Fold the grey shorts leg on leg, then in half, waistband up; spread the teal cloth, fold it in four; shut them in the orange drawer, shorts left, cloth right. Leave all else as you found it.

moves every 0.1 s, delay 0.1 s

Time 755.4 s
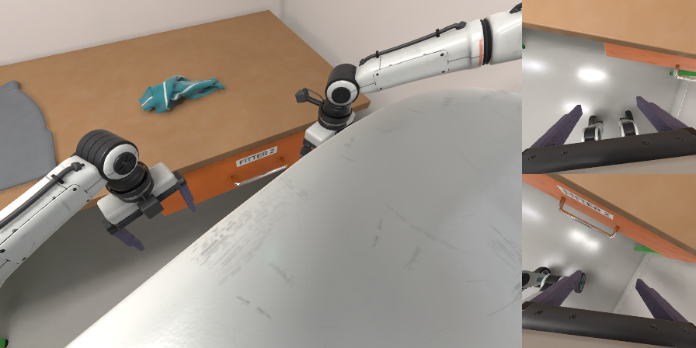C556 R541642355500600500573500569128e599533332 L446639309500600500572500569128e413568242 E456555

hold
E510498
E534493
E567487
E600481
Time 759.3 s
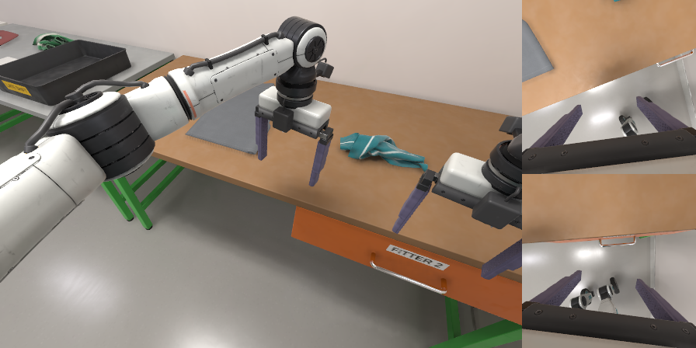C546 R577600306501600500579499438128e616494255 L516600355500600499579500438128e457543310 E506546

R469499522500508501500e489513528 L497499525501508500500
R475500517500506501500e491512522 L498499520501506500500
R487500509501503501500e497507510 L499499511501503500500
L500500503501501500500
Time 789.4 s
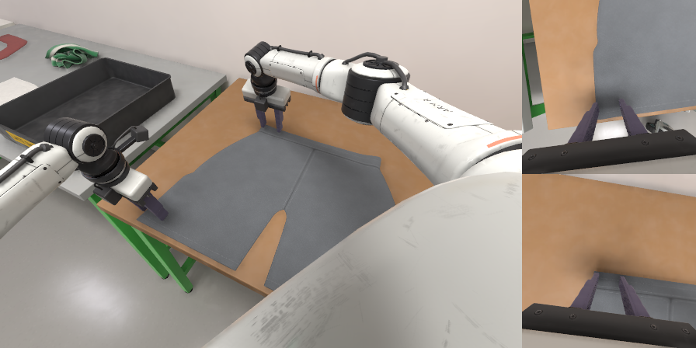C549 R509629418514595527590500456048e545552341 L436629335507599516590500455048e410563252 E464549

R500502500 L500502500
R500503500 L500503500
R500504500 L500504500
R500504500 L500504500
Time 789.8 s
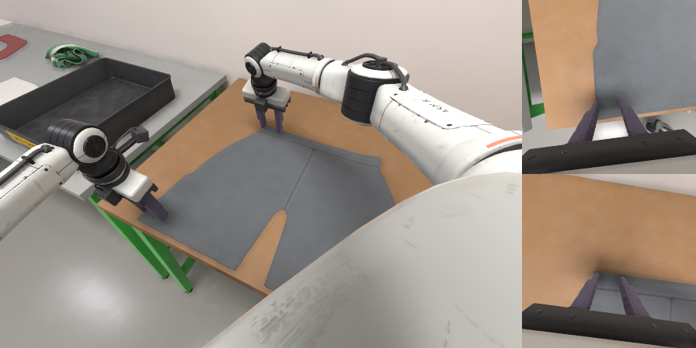C549 R509630418514595527590500456048e545553341 L436630335507599516590500455048e410564252 E464549

R500504500 L500504500
R500504500 L500504500
R500504500 L500504500
R500504500 L501504500
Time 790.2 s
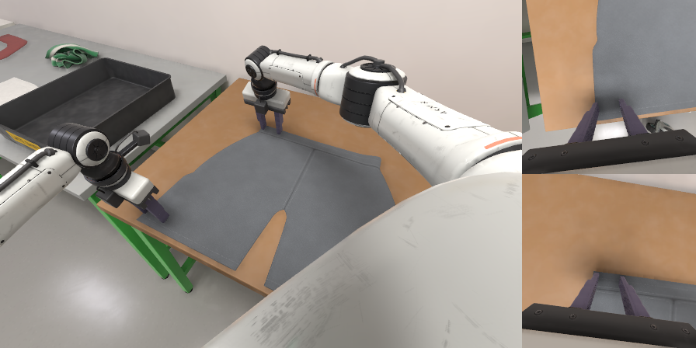C549 R509631418514595527590500456048e545553341 L436632335507599515590500455048e410564252 E464549

R500504500 L501504500
R500504500 L500504500
R500504500500500500500
R500505500 L500505500
hold
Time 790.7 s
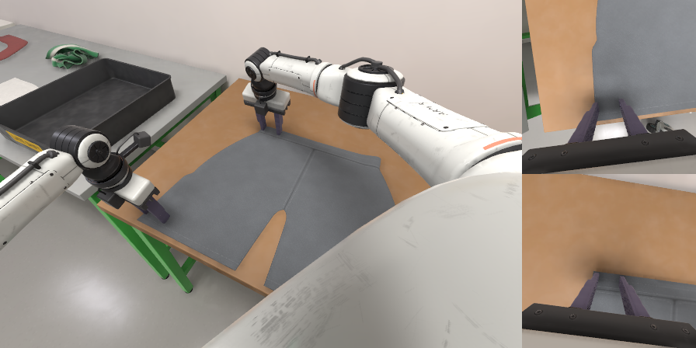C549 R509632419514595528590500456048e544554341 L436633335507598516590500455048e410565252 E464549

hold
R500505500500500500493 L500504500500500500493
R501504499 L501504499
R502505499500500500490 L502504499500500500490
R503505499 L502504499
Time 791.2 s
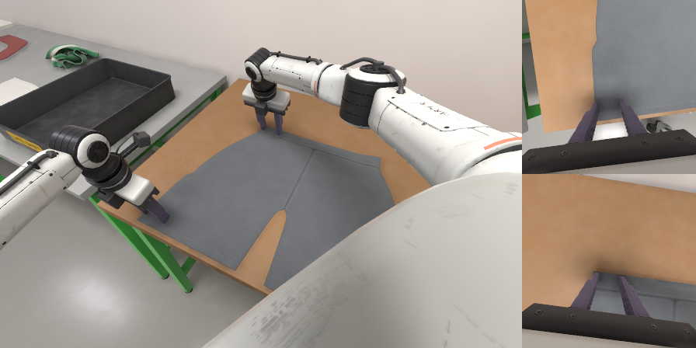C549 R509632418514595528590500456048e545554341 L436633335508598516589500455044e410565252 E464549

R503505499499500500493 L501504499499500500494
R504505498 L502504498
R504505499499500500496 L502504499500500500495
R504505499 L502505498
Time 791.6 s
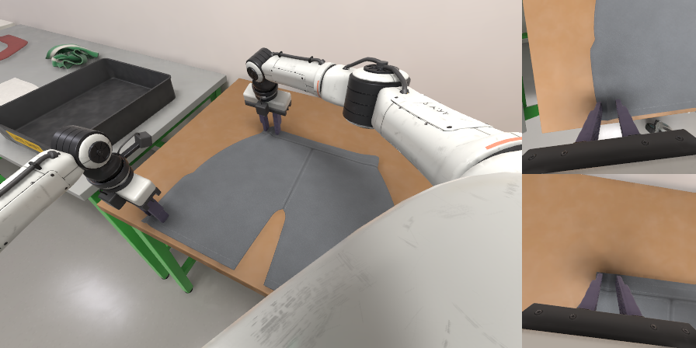C549 R510632418513595528590501456032e546554341 L437633335508598515589500455032e410565252 E464549

R504505499500500500494 L501505499500500501496
R504504498 L502504498
R504505499500501499496 L502504498499500500494
R505505499 L502505498
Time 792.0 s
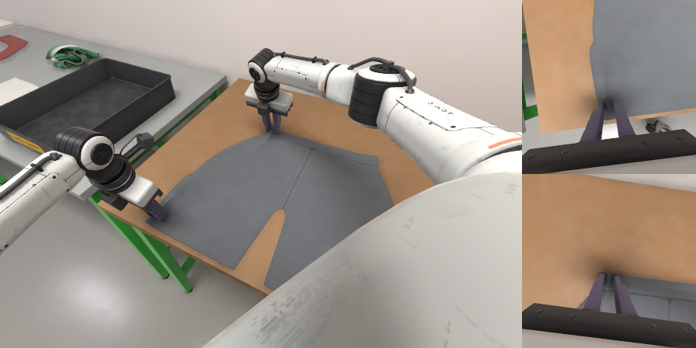C549 R511632417513595528590501456022e549554341 L438633334508598516589500455023e410566252 E464549

R505505499499500499494 L501505499499500500495
R505505499 L502505498
R504505499500500500496 L502504498500500500495
R505505499 L502505498
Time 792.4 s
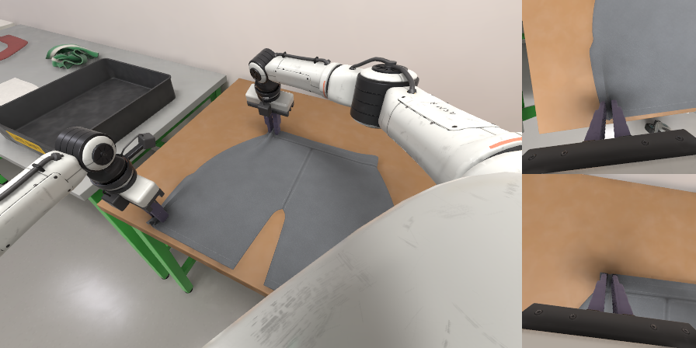C549 R511632417513595528590500456013e549554341 L439633334508598516589500455014e410566252 E464549

R505505499499500499497 L502505498499500500496
R505505499 L502505498
R504505499 L502505498
R505505499500501500500 L502505497
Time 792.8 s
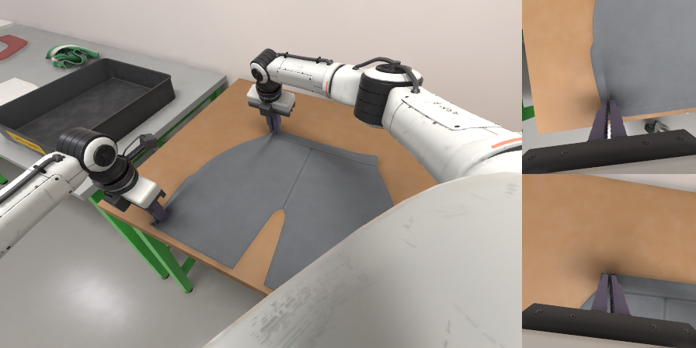C549 R512632417513595528590500456007e551554341 L439633333508598516589500455006e410566252 E464549

R505505499 L502505497
hold
hold
hold
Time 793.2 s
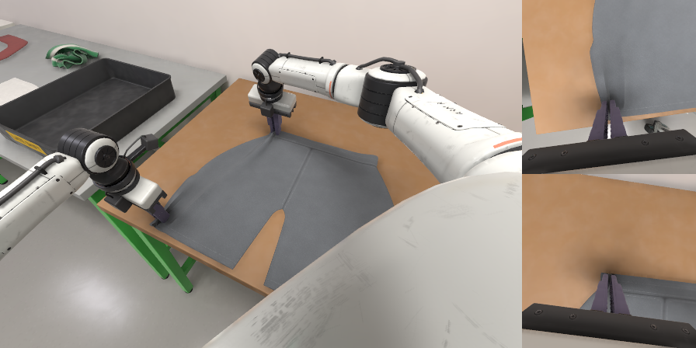C549 R513632416513595528590501456007e553554341 L440633333508598516589500455006e410566251 E464549

hold
hold
R504500499500500499500 L502497498
R505496499 L504490497
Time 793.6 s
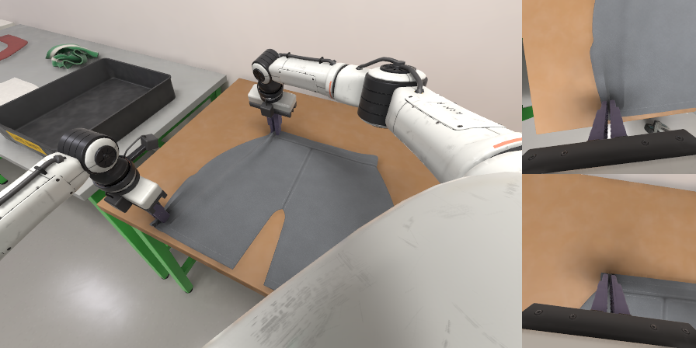C549 R513632416513595528590501456007e553554341 L440633333508598516589500455006e410566251 E464549

R505493499501500500500 L504483497500499501490
R504490499502500501500 L505481497
R503489499502500501500 L506480497
R504489499 L507481496
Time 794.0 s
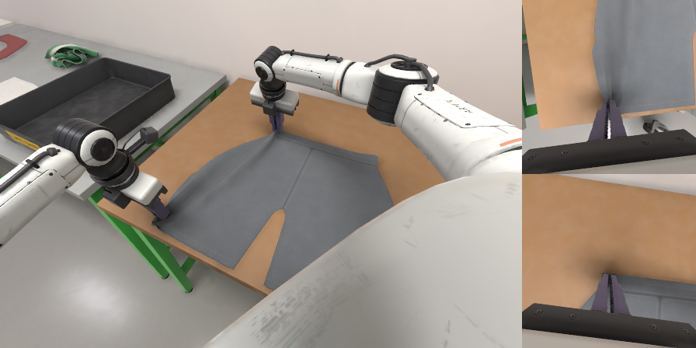C549 R515629415513595530590502456006e557553341 L442627331507598516590501456005e409564251 E464549

R505488498501500501500 L508480495499500500500
R505488498502500502500 L509479496
R506488498503501502500 L511479495
R507488497503500502500 L512479494
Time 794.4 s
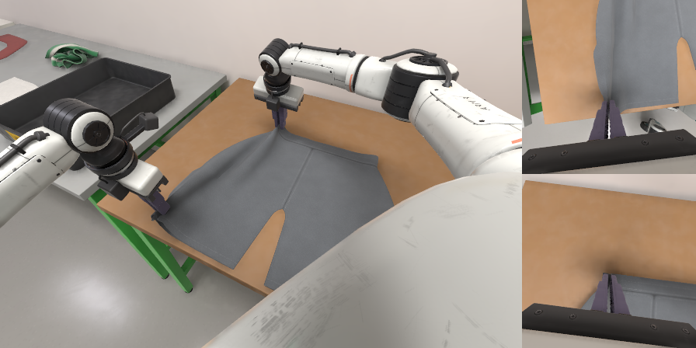C549 R516625414511594531590504456006e563551341 L445619330507599515590500456005e409561252 E464549

R508488496503500502500 L513478493
R509488495503500503500 L516477492
R510487495504501504500 L519477491
R512487495505501504500 L521476490
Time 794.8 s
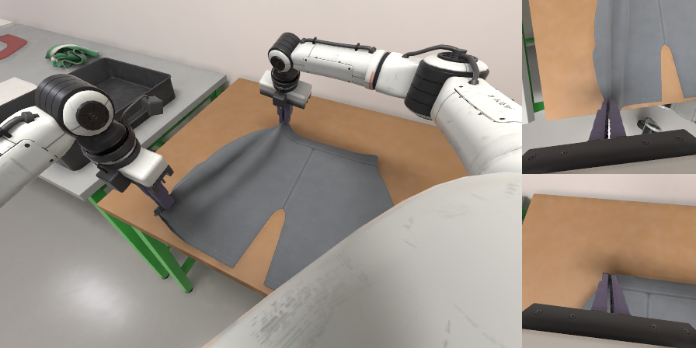C549 R520619413507593536589510456006e572549339 L452608327507599515590500456005e409558253 E464549

R513488494505500504500 L522478490e504489506
R513489493504500504500 L522480489
R513490493504500504500 L523482489
R513492494505501505500 L524484488
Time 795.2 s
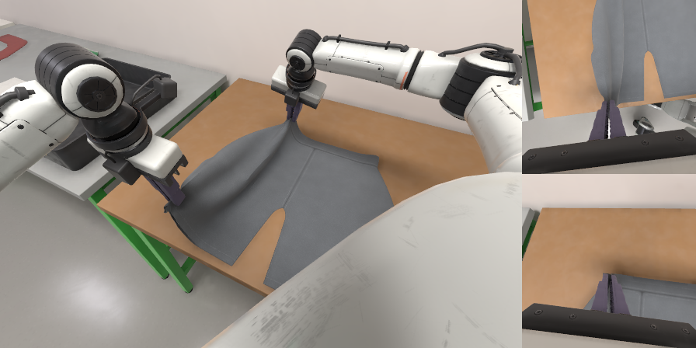C549 R525613410502590543588519456006e584547336 L461598322507599515590500456005e411554256 E464549

R514493494505501505500 L523486489e506488507
R514493493505501505500 L523487489e504484506
R513494493505501504500 L523489489e504486505
R513495494504501504500 L522490489
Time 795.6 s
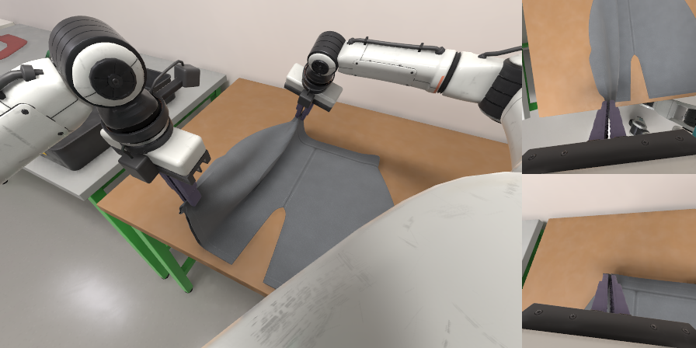C549 R530610408497587549586527457006e595545330 L470593318507599515590501456005e413549259 E464549

R512496494504501504500 L521491489e506489505
R512495494504501504500 L521492489e507484506
R512496494504500504500 L520493490e507488505
R512497495504500503500 L519493491e510494506
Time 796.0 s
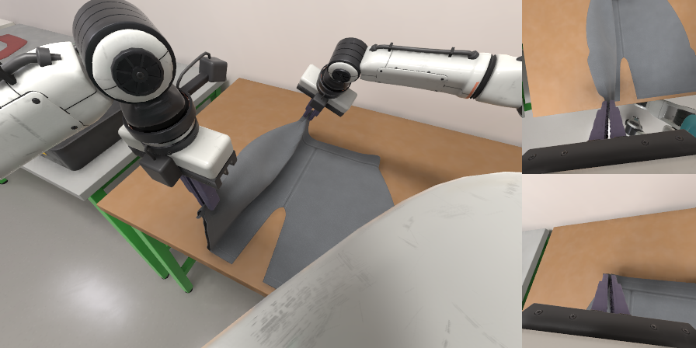C549 R536607404492583556583536458006e603543324 L480588313507599515590500456005e416543262 E464549

R511498495504501503500 L518495491e509496505
R510499495503501503500 L517496491e509496505
R510498495503501503500 L517496491e507489504
R509499496503501503500 L516497492e506486504
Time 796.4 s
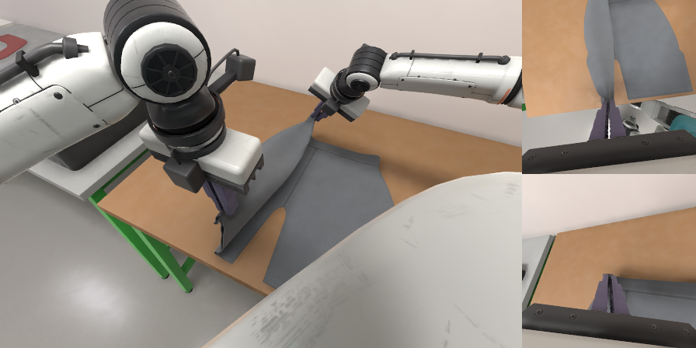C549 R541606402488579560581543459006e610540318 L488586309507599515590500456005e420541264 E464549

R505499498 L509498495e504491502
R502500499 Le500498500
L500501500
hold
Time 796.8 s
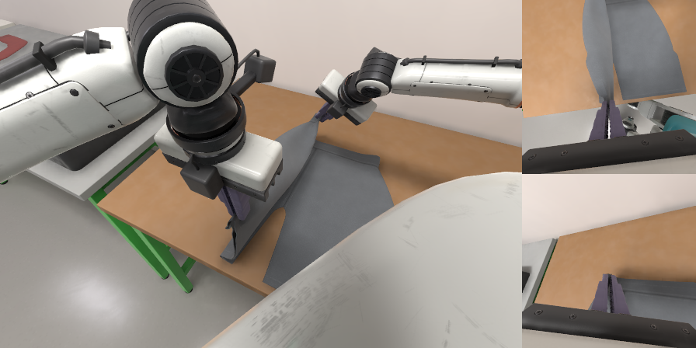C549 R544606401486577562579546460006e612539315 L493585307507599515590500456005e422537265 E464549

hold
hold
hold
hold
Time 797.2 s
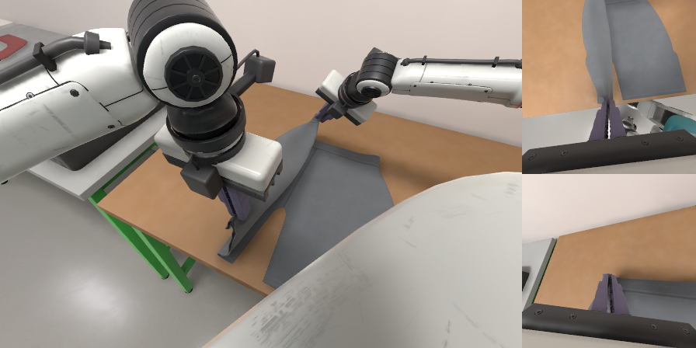C549 R544606401487577562579546460006e612539315 L493585307507599515590500456005e422537265 E464549

hold
hold
hold
hold
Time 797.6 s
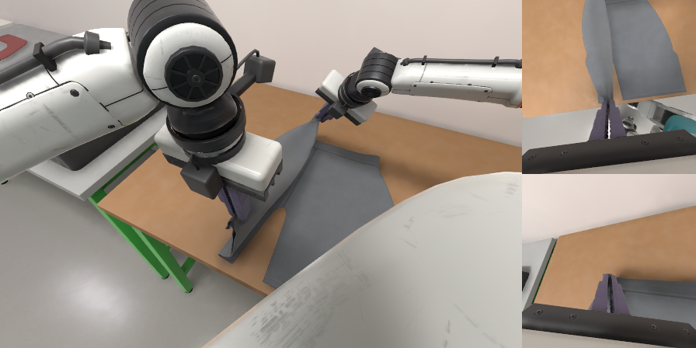C549 R544606401487577562579546460006e612539315 L493585307507599515590500456005e422537265 E464549

hold
hold
R499500501 B500500499
L499500500 B500500498
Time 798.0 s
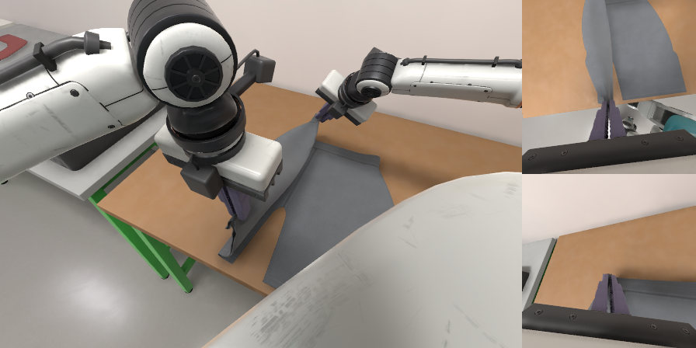C549 R544606401487577562579546460006e612539315 L493585307507599515590500456005e422537265 E464549

R498499501 B500500497
R497499500501499500500 L499499500500499500500 B500500496
R496500501 L498499500 B500500494
R496501501500499500500 L497500499500499500500 B500500493
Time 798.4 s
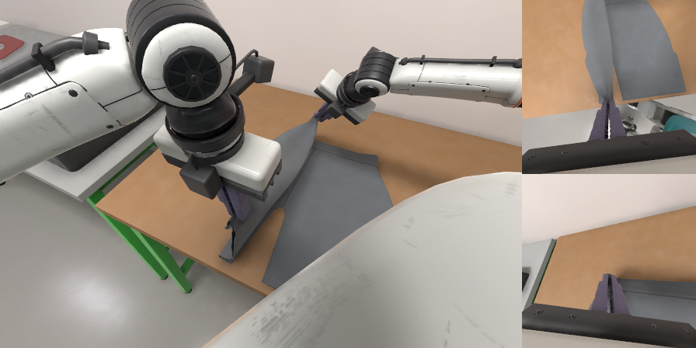C549 R543606401486577562580546461006e612539316 L493585307507599515590500456005e422537265 E464549

R494500501 L497500499500499500500 B499500492
R491499502500499500500 L496500499500499500500 B499500491
R490499502 L495500499500499500500 B500500490
R489500503500498500500 L494500499500498500500 B500500489
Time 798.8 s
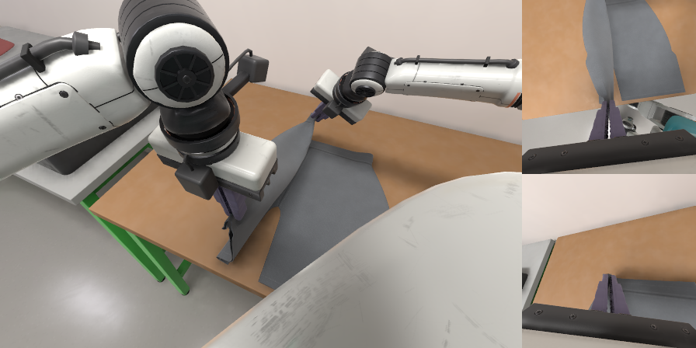C549 R540606402485577562580546462006e611540317 L491585306507599515591500458005e421537264 E464549

R488500503 L494500500500498500500 B499500487
R487500503501498500500 L494500499500498500500 B499500486
R485499502501498500500 L493499498500497500500 B500500485
R483500502500497500500 L491500498500497500500 B500500485
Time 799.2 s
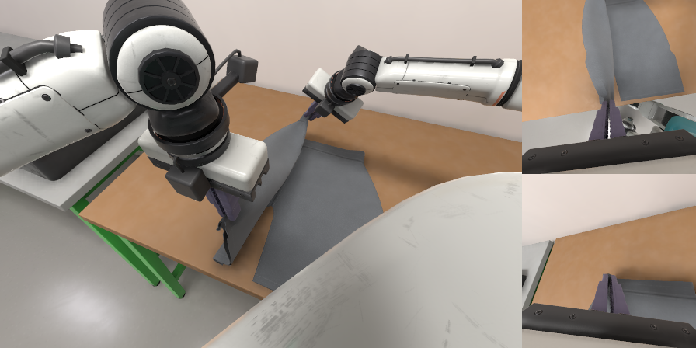C549 R536606402484577562581546463006e608541319 L489585306507599515591500460005e419538264 E464549

R482500503500497500500 L491500498500498500500 B499500484
R481500503500497500500 L491500498500497501500 B499500483
R480499502500497500500 L490500497499497501500 B499500482
R479500503500497500500 L490500497499497500500 B499500481
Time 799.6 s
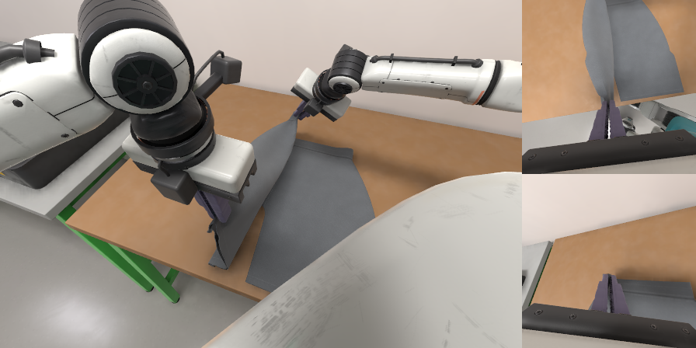C549 R527606404481577561583546468006e603543324 L485585305506599516593500464005e416538262 E464549

R478500503501497500500 L489500497500497500500 B499500480
R477500502501497501500 L489499497500496500500 B499500479
R476500501500496501500e484501511 L489499497500496500500 B499500479
R474500501500496500500 L488500496500496500500 B499500478
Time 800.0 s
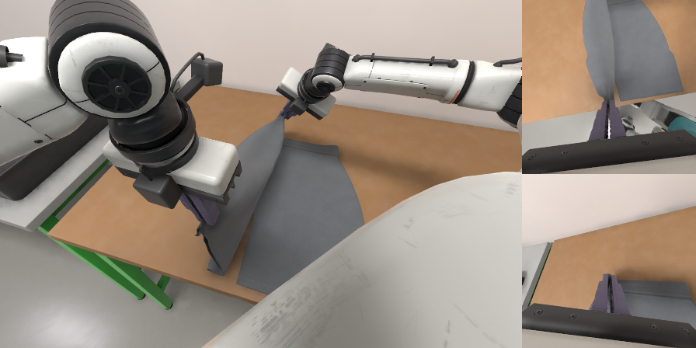C549 R517606404478577560584546472006e598546328 L480585304505599516595500469005e412538260 E464549

R473499501500496500500 L488500495500496500500 B500500478
R473500501500496500500 L487500495500496500500 B500500477
R472500500500496500500 L487500496500496500500 B499500477
R471500499501496500500 L487500495499496500500 B498500476
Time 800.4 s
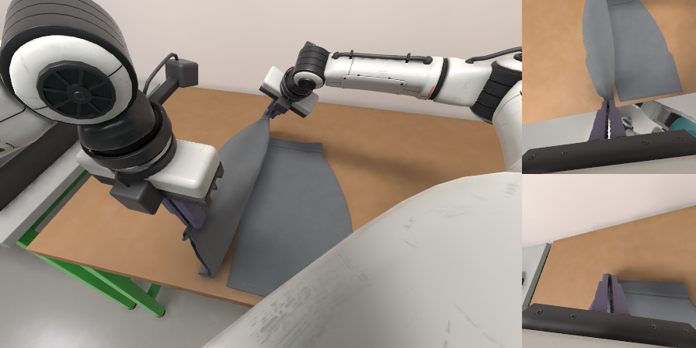C549 R506606405474577558586546477006e590547332 L475585302504599517597500475005e408539257 E464549

R471499499501495500500 L487500494499495501500 B499500476
R471500499500495500500 L487500494500495501500 B499500476
R470500499500496501500 L486500494500496500500 B499500476
R469500497500496501500 L486500493500496500500e489497490 B499500475
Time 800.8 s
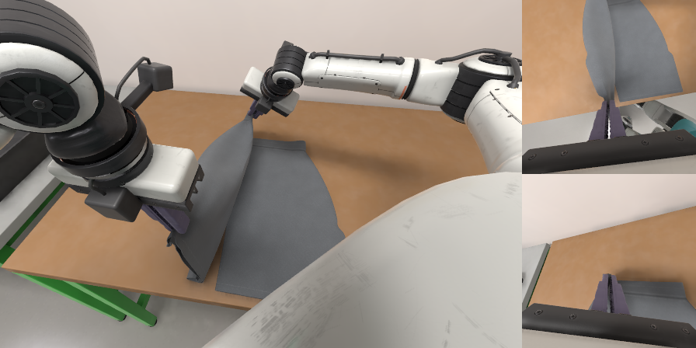C549 R493606404471577556587546483006e582549336 L469585300503599516598500482005e404539253 E464549

R469499497500495500500 L487499493500495500500 B499500475
R470500497501495500500 L487499494500495500500 B499500475
R469500496501495500500 L486500493499495500500 B499500475
R469500495500495500500e478500505 L487500492499495500500 B499500475
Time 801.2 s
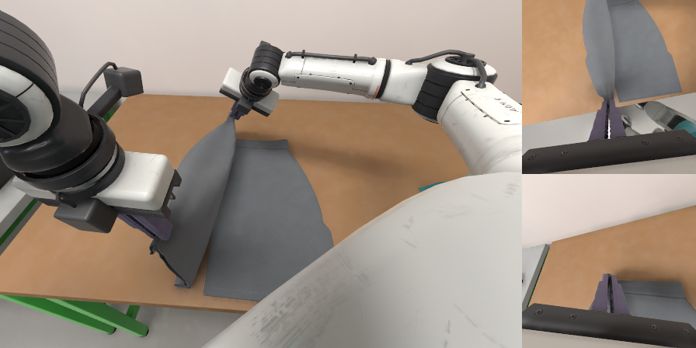C549 R480606403467577554588546489006e572550339 L463585297502599517599500489005e400539249 E464549

R469500494500496501500e477498505 L487500492500495500500 B499500475
R470500494500496500500e478501503 L487500492500496500500 B499500475
R469499493500495500500e478502502 L487500492500496500500 B499500476
R470500493500495500500 L488500491500495500500 B499500476
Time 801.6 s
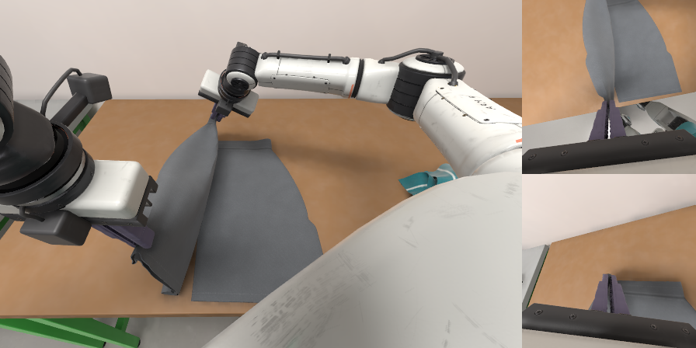C549 R466606401463577552589546495006e562551341 L457585294501599517600500496005e395539244 E464549

R470500492501495500500 L488500491500495500500 B499500476
R471500492501495501500 L488500491499495500500 B499500477
R471500492500496501500 L488500491499496501500 B499500478
R472500491500496500500 L488500491500496501500 B499500478
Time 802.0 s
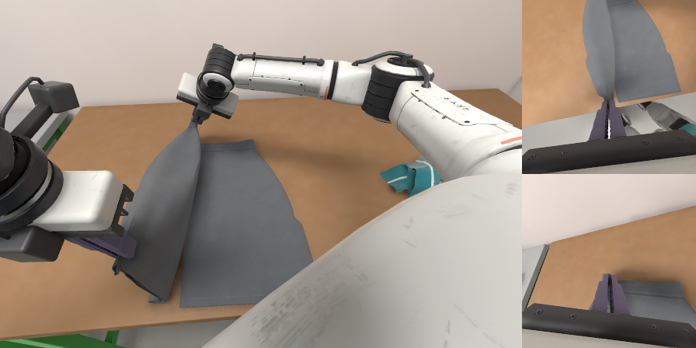C549 R453606397459577549589546502006e553552341 L452585290500599517600500503005e392540239 E464549

R472499491500496500500 L489500491500496500500 B499500478
R474499491500496500500 L490500491500495500500 B499500479
R475499491500496501500e480496499 L490499492500496500500 B499500480
R475500491501496501500e481497498 L490499492500496500500 B500500480
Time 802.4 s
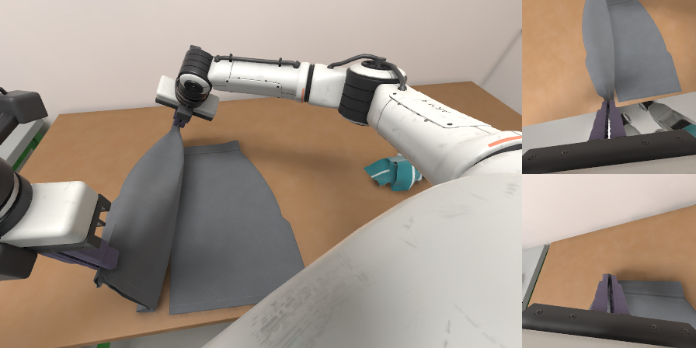C549 R441606393456577546589546508006e543553340 L447585286498599517600500510005e389540235 E464549

R476500491501496500500 L491500491500496500500 B500500481
R477500490500496500500 L491500491499496500500 B499500482
R478499490500496500500 L492500492499496500500 B499500483
R479499490500497500500 L493500492500497500500 B499500484
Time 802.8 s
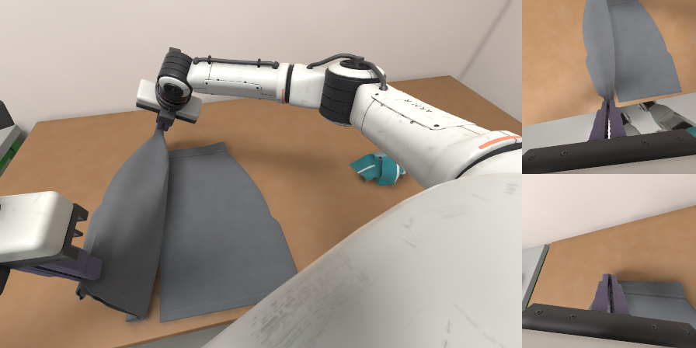C549 R431606389453577543588546513006e535552339 L443585282498599516599500516005e386540230 E464549

R480500491500497500500 L492500492500497500500 B499500485
R482500491500497500500 L492500492500497500500 B499500485
R483500492500497501500 L494500493500497500500 B500500486
R484500492500497501500 L495500494500497500500 B500500488
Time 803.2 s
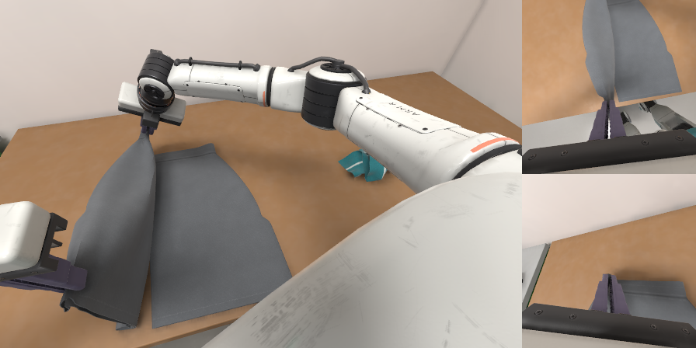C549 R422606385451577541587546518006e527552337 L440585279497599516598500520005e384541225 E464549

R485501492500498500500 L494500494499497500500 B500500489
R485500492501498500500 L494500493 B499500490
R487499493501498500500 L496500494500498501500 B499500491
R489499494500498500500 L496500495 B500500492
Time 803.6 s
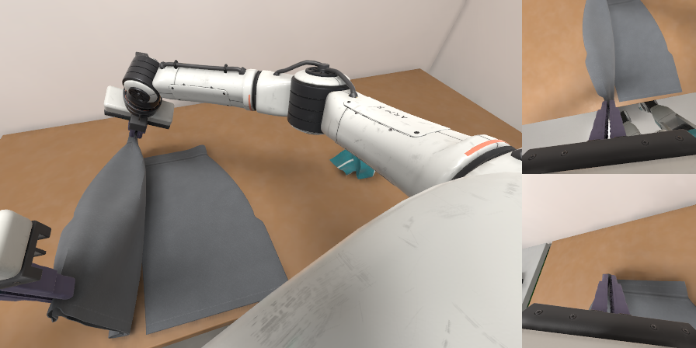C549 R415606381449577539586546521006e522552334 L437585276496599516597500524005e383541222 E464549

R490499494500498500500 L496499496500498500500 B500500494
R491500496 L497500496 B500500495
R492500495500499501500 L498500496500498500500 B500500496
R494499497500499501500e496496499 L498499497 B500500497
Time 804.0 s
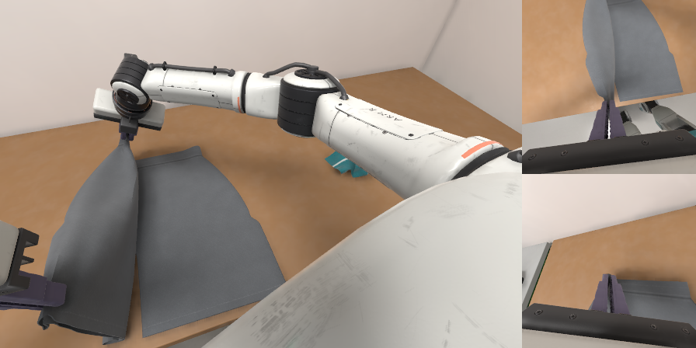C549 R411606378449577538586546523006e518552333 L436585274496599516596500527005e382541220 E464549

R496501497500499500500 L498499498
R496499498 L499500498
R497500498 L499500498500499500500
R498500499
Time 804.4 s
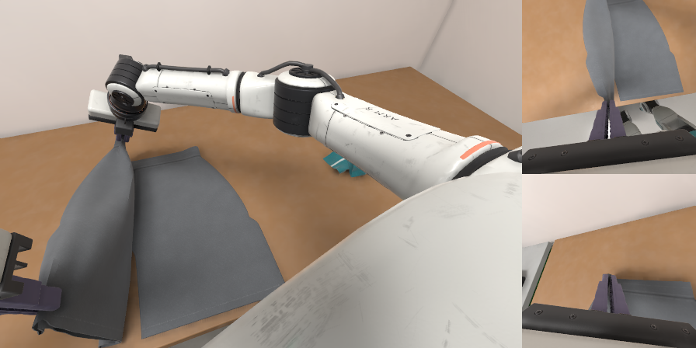C549 R408606377448577537585546525006e516551332 L435585273495599516596500528005e381541219 E464549

hold
R500500500500499500500
hold
hold
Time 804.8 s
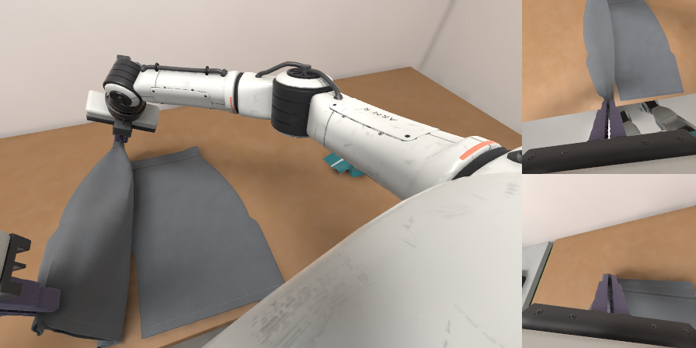C549 R408606377448577537585546525006e516551332 L435585273495599516596500529005e381541218 E464549

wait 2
E501500
E515502
E542505
E572508
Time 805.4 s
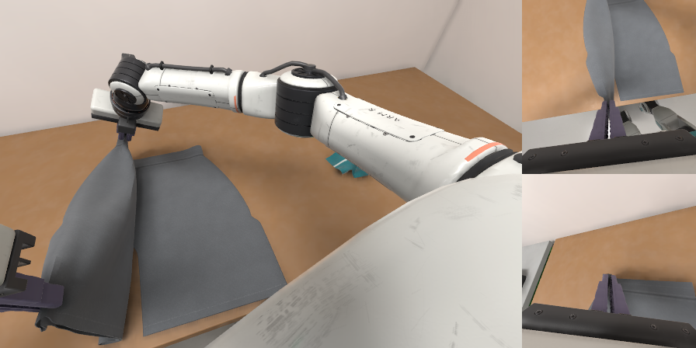C549 R412606380449577538586546523006e519551331 L436585275495599516597500526005e381541222 E466549

E591510
E589509
E564507
hold
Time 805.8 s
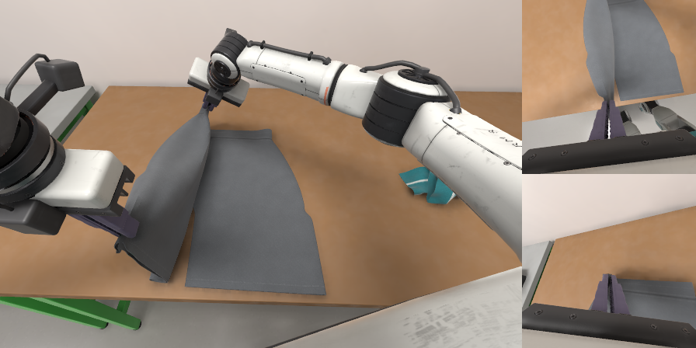C551 R462605400463577552589546495006e548551321 L452584294501599517600500495005e383540261 E484551

hold
hold
hold
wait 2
R506500499500499501500 L509500498499500500500e505494506
